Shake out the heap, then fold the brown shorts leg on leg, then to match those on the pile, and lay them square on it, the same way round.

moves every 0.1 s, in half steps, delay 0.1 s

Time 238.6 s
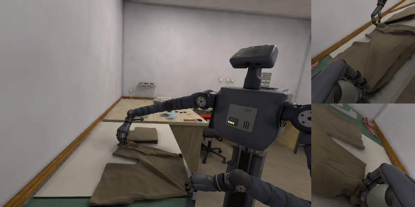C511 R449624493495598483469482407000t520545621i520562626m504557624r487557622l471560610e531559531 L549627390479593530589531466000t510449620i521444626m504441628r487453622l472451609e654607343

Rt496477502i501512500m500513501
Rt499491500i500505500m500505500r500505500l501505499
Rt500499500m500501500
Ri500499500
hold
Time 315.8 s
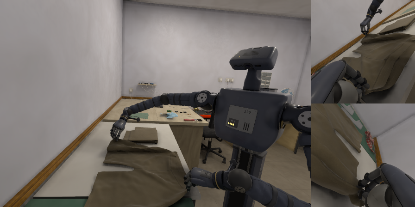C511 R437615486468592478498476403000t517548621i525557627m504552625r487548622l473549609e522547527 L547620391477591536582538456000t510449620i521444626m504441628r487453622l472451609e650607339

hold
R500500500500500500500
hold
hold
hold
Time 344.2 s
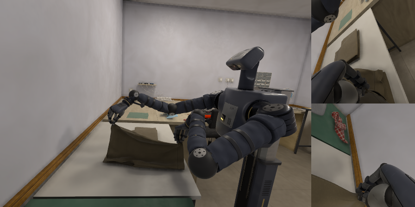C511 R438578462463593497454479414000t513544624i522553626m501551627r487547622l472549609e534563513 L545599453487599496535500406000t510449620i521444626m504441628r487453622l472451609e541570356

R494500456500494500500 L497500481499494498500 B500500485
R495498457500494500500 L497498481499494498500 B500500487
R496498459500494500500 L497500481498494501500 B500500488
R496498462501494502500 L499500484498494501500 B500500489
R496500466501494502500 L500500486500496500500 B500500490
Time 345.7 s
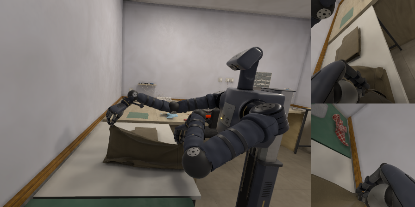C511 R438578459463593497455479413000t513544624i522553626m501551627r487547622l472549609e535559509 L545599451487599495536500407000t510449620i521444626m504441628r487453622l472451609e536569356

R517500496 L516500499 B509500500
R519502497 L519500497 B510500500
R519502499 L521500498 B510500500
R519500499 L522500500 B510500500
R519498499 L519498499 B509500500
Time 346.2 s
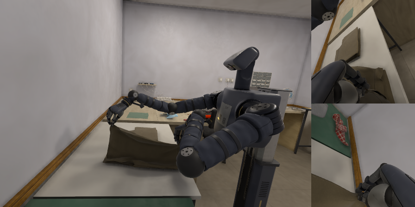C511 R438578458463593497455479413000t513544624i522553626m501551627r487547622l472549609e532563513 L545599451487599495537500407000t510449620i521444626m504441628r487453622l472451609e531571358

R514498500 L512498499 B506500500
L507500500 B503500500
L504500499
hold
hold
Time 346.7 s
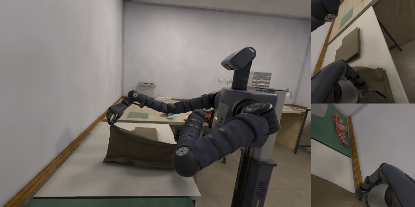C511 R438578458463593497455479413000t513544624i522553626m501551627r487547622l472549609e531564514 L545599451487599495537500407000t510449620i521444626m504441628r487453622l472451609e529571359

hold
hold
hold
hold
hold
R501502504 L501500502
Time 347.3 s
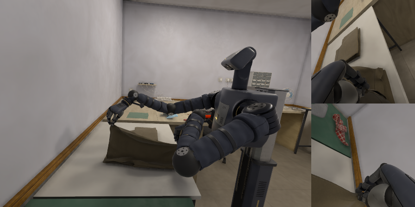C511 R438578458463593497455479413000t513544624i522553626m501551627r487547622l472549609e531564514 L545599451487599495537500407000t510449620i521444626m504441628r487453622l472451609e529571359

R500504510 L501502504498502501500
R500510517498500501500 L500504510497502499500
R499514527497500502500 L498506516496502501500
R499522537497502502500 L499508523494504502500
R498524543495502503500 L498512526493506500500
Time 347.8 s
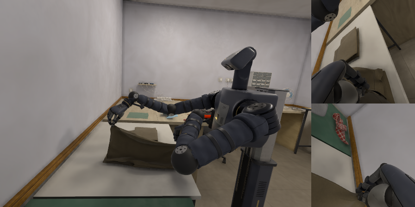C511 R438581464462592495455477414000t513544624i522553626m501551627r487547622l472549609e533566518 L544600455487599492535497406000t510449620i521444626m504441628r487453622l472451609e528571363

R499530544494502502500 L498514526493506500500
R498530543494500502500 L498514526494506502500
R498534543497500502500 L498514526494506502500
R498534543497502502500 L497516524491506501500
R499534542495502503500 L499518523491506501500
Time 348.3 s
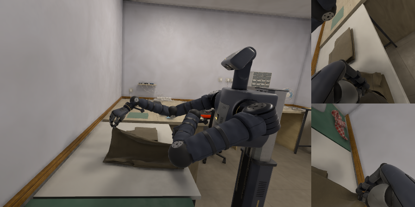C511 R437590476460591491455472415000t513544624i522553626m501551627r487547622l472549609e538572523 L543604461485598486529491405000t510448620i521444626m504441628r487453622l472451609e526571372

R498536540495502503500 L499518523493506500500
R499538537495500503500 L499518523493506500500
R499536534494500502500 L497520521494506502500
R499538534 L499520520494506502500
R499540534497500502500 L499522520491506501500
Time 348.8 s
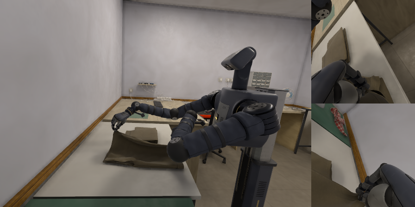C511 R437600486458590487455467417000t513544624i522553626m501551627r487547622l472549609e542576526 L543610467484597480524484404000t510448620i521444626m504441628r487453622l472451609e526571380

R500540532495500503500 L499524520491506501500
R499542530493502504500 L499524520492506503500
R500544529495500503500 L500526517492508503500
R499546527495500503500 L500528517491508501500
R498546526495500503500 L498528516493506500500
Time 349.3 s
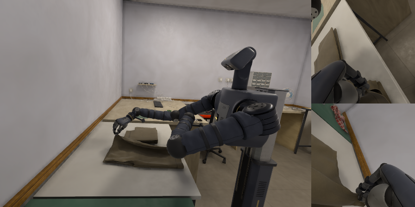C511 R436611494455588483456462419000t513544624i522553626m501551627r487547622l472549609e544580525 L542617472481594473518476405000t510448620i521444626m504441628r487453622l472451609e527572387

R500544524495500503500 L498528516494506502500
R499536520 L499524513494506502500
R500530514497500502500 L500518510496504501500
R501520509 L499514506497502499500
R501514504 L499508503498502501500e505510504
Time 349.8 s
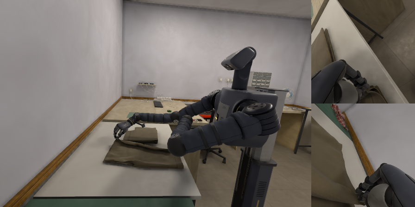C511 R436621498453586480457458420000t513544624i522553626m501551627r487547622l472549609e544582523 L542623475479593469514471405000t510448620i521445626m504441628r487453622l472451609e528573391

R499506503 Le506510501
hold
hold
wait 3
R500504500 L500506500
R500508500t507535481i496476489 L500510500t509478488
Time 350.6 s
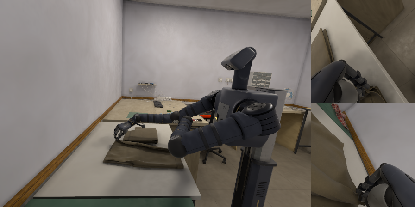C511 R436622499453586480457458420000t513544624i522553626m501551627r487547622l472549609e544581523 L542623475478592469514471405000t510448620i521445626m504441628r487453622l472451609e528574392

R500506500t506525487i497483492m503491494r500503500l500503501 Lt508487493i499516492m501513493r500497500l500497500e506510501
R501502502t504510496i498492497m503496497r500504500l500504501 L499502503t506502501i500506497m500507496r500493500l500494500
Rt502490500i497508499m502509498r500510500l500512501 L501500504t505521505i500492499m500495498r499483500l500484500e507510503
R502500503t501495501i494502500m502501499r500504500l500504500 L501498504t505517505i499497499m500502497r500492500l500490500
R501498502t502487501i497512500m502509499r501508500l500509500 L499496503t507528505i498488499m501493497r500487500l500490500
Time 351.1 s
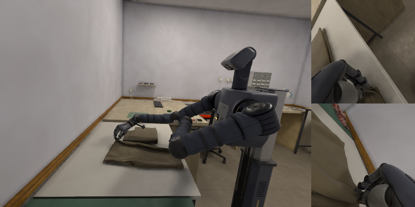C511 R436623499453586480457458420002t515539624i521556626m503556625r487555622l472558610e544582523 L542624476478592469514471405007t514462623i521441625m504439626r487440622l472439609e530577392

R501494502t501494501i498506499m502505500r500505500l500504499 L499494503t502510502i499495500m500498499r501497500
R507484503t500488500i498515498m502515499r501508499l500508500 L502484503t500509500i499488500m500490499r500491500l500491500
R512476504t500491500i498513497m502515499r500512500l500511500 L504474507i500490500m500492500
R518466509i499512497m501514499 L509462513m500492499r500495500
R521460510m501509499 L512458514i500495500
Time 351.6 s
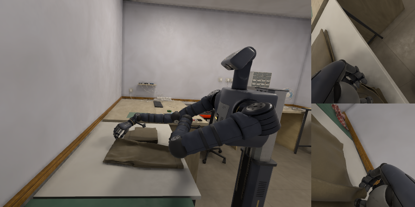C511 R438619500453586480457458420029t515527624i520572624m505570624r488566621l472568610e547583526 L542620477478592469514471405031t515475624i520428625m504430625r487432622l472430609e529575395

R514474507i500502499m500504500 L508472509i500501500m500500501
R506490501i500499501m500501501 Li500505500m500503501
Ri500497502m500499502
Ri500495502m500498502 Lm500503500
Ri500494501m500497501
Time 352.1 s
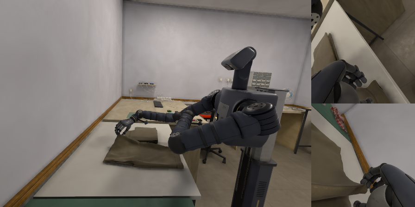C511 R441614501453586480457458420035t515525624i520575624m505574625r488570621l472571610e549584529 L543615479478592469514471405031t515476624i520430625m504430625r488431622l472429609e529573396

R500498500i500494501m500497501
Ri500495500m499497501
R499498498i500496500
Ri501497500m499498500
hold
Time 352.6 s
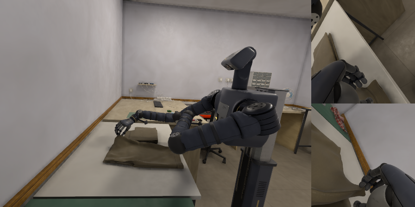C511 R440614501453586480457458420029t515525624i521567625m504570626r488570621l472571610e549583529 L543615479478592469514471405030t515476624i520431625m504431625r488431622l472429609e529573396

Ri501500500
Ri500502500
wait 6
R503498498499500498500 L499496496502498499500
R508496494 L497492488503496498500
R514496488502498499500 L491488477506492498500
R520496484503498498500e514504517 L485482467511488498500l500499500
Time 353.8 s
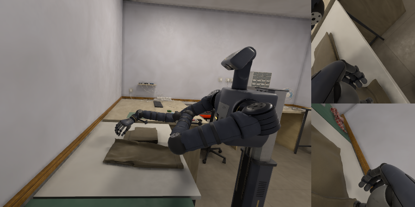C511 R442613500454586479457458420029t515525624i521569625m504569626r488570621l472571610e550584530 L543614477480593470516473405030t515476624i520431625m504431625r488430622l472429609e528574393

R526492478502498496500 L478476457515484497500
R531492474502498496500 L472472449519480497500m500499500
R536494471503496493500 L467472445519478497500
R535494474503496493500 L463474443520476494500
R536496475504496495500 L458478446521476495500
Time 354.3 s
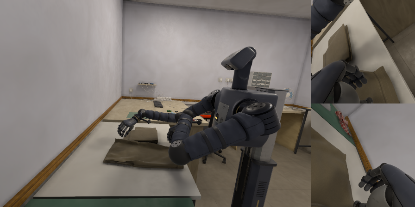C511 R450612494458589481457462418029t515525624i521569625m504569626r488570621l472571610e556586534 L536608465487598482532487406030t515476624i520431625m504430625r488430622l472428609e529575372

R536498478504496495500 L456482450519478497500t500501500i501499500r500499500
R535498481502496496500 L456486453518478498500
R535500484502498496500 L455488455517478496500
R535502484501498494500 L452492458513478498500
R533506485501496494500 L446494459512478499500
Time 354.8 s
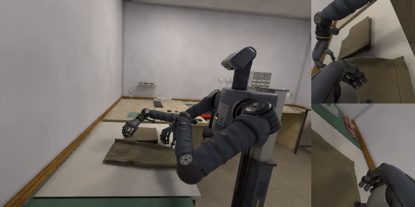C511 R459612489462591483458466416029t515525624i521569625m504569626r488570621l472571610e561588538 L524603452493600498551502414032t515477624i521430625m504430625r488430622l472428609e534577353

R534508486 L440496461510478500500
R534510486502498496500 L436496463510478500500e514490459
R533512488502498496500 L432496464512478499500
R533516488 L429496466512478499500
R533518488501498497500 L424496467510478500500
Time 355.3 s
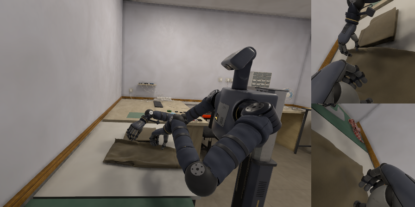C511 R470615485466592483459469414029t515525624i521569625m504569626r488570621l472571610e567590541 L505602441493599508569510428032t515477624i521430625m504430625r488430622l472428609e539575343

R532520490502496496500 L421496469510478500500
R532520493502496496500 L419498473510478500500
R530522491 L419500477510480500500
R524520493501498497500 L432500481507482500500
R519516497 L445500487506486501500
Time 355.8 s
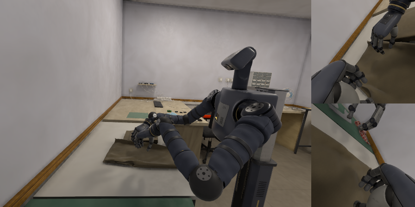C511 R477620482468593484460471413029t515525624i521569625m504569626r488570621l472571610e572592543 L486602435491599514580515443032t515477624i521430625m504430625r488430622l472428609e539575341

R513512498501500497500 L463498491506490501500
R510510500 L477498494
R506512508 L489500498
R503516519
R502514525
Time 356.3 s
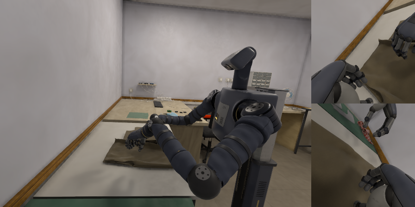C511 R480624483470594484460472413029t515525624i521569625m504569626r488570621l472571610e575593544 L478601433490598517584517448032t515477624i521430625m504430625r488430622l472428609e539575342

R502510528 L503500501500498500500
R503506529 L502500499
R503504529
R504504527
R504506527
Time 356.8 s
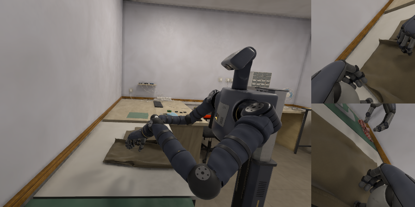C511 R481626492470594484460472413029t515525624i521569625m504569626r488570621l472571610e577592546 L478601433490598517584517449032t515477624i521430625m504430625r488430622l472428609e539575342

R502504525
R501504519
R501502512
R500500507 L500500500
R499490503
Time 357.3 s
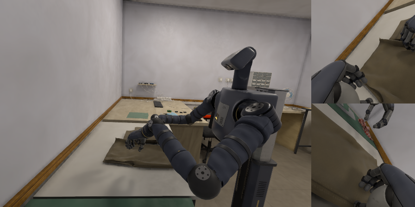C511 R481627496470594484460472413029t515525624i521569625m504569626r488570621l472571610e579591548 L478601433490598517584517449032t515477624i521430625m504430625r488430622l472428609e539575342

R500480500
R493464497
R486454497
R478448496
R472452495
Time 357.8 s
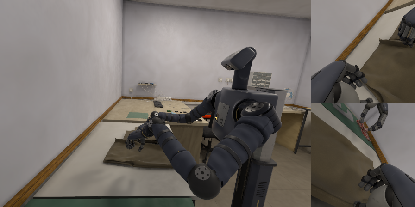C511 R479619496470594484460472413029t515525624i521569625m504569626r488570621l472571610e575588548 L478601433490598517584517449032t515477624i521430625m504430625r488430622l472428609e539575342

R479470495
R493490497
hold
hold
hold
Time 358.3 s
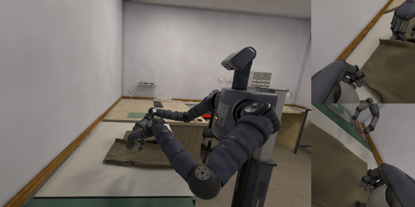C511 R476613495470594484460472413029t515525624i521569625m504569626r488570621l472571610e572587548 L478601434490598517584517449032t515477624i521430625m504430625r488430622l472428609e539575342

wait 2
R500500500 L498500501
hold
L500500500
hold
R499500498
R494500499502502499500 L496500501
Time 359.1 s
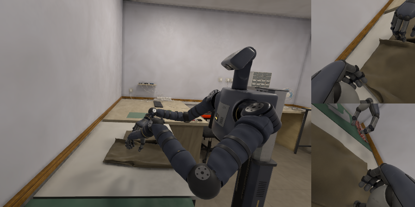C511 R476613495470594484460472413029t515525624i521569625m504569626r488570621l472571610e572587548 L478602434490598517584517449032t515477624i521430625m504430625r488430622l472428609e539575342

R489498498501506497500t500499500i500501500m500501499 L488502503499498498500m500499500l500499500
R479496497500512493500 L477502506498494497500
R469494497500518490500t500498500r500501500l500501500 L468504510499492496500t500501500i500499500r500499500l500498500
R459492496501522487500t500499500 L459504514498490494500e476490533
R455492494500526486500t500499500i500501500m500501500l500502500 L454504514498488494500m500499500e473486538
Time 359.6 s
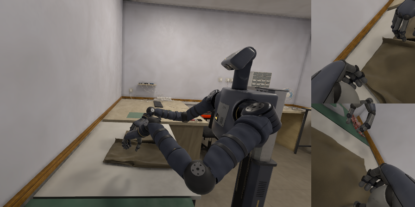C511 R469612494475596488447476419031t515524624i521570625m504570625r488570622l472572610e565586544 L471603436493599515587513453033t515477624i521429625m504429625r488429622l472427609e535574348

R452490494500528486500t500499500r500501500 L451504514498486494500r500499500
R452490494501526487500i500502500m500501500r500501500 L453506513496486493500t500501500i500499500m500499500r500499500l500499500
R452490497501526487500t500499500i500501500r500501500 L454504514496488493500
R453492495500528486500t500498500i500501500m500501500r500501500l500501500 L452504515498488494500t500501500m500499500r500499500
R453490495500528486500r500501500 L451504514498486494500t500501500
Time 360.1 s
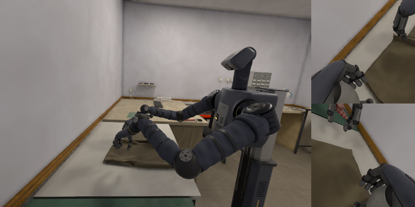C511 R456610493486599493425485435034t515523624i521571625m504571625r488572622l472573610e553582537 L458604439498599512593506464035t515478624i521428625m504428625r487428622l472426609e529571360

R452490494501526487500i500501500m500502500r500502500l500502500 L451506514497486495500t500501500i500499500m500499500r500499500l500499500
R452490494501526487500r500501500 L451504514497488495500t500501500
R452490497501526487500t500499500i500502500r500501500 L452506515498488494500t500501500m500499500r500499500l500499500
R452492497502528484500i500501500 L451504514498488494500t500501500
R453492495500526486500t500498500i500501500m500501500r500501500l500501500 L453504513497488495500t500501500i500499500m500499500r500499500l500499500
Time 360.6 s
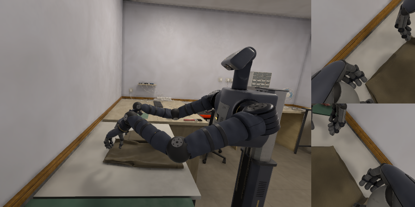C511 R444608492499600495410497456037t514521624i521573625m504573625r488573622l472575610e541575526 L445606443504599510597499475037t515479624i521427625m504427625r487426622l472425609e524566375

R458490495501524487500 L457504512497488495500t500501500
R464492498500520490500 L465504512498490497500
R474494498501514494500 L477502509499492498500
R486496497502508496500 L486500505499494498500
R494498499502504499500 L494500502
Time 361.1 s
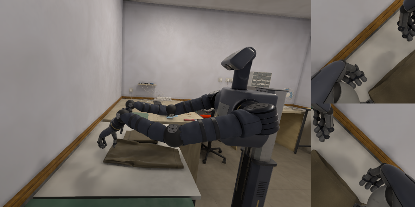C511 R436606491507600495404505471039t514520624i521573625m503574625r488574622l472576610e533566516 L437607445507599508598494483039t515480624i522426625m504426625r487426622l472424609e522560389

R499500498
hold
hold
L499502498
R500510500e499508503 L499510498e499508498
R500526500e499524503 L500526500e499524496
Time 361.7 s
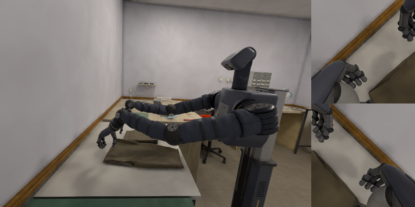C511 R435606491507600495404505471039t514519624i521573625m503574625r488574622l472576610e532566516 L436607445507599508599494484039t515480624i522426625m504426625r487426622l472424609e522560389

R500540500e501540502 L500540500e501540497
R500544500e500544500 L500544500e500544500
R500540500e500540500 L501540502e500542500
R500526500e500528500 L501526502e499528498
Le502512499
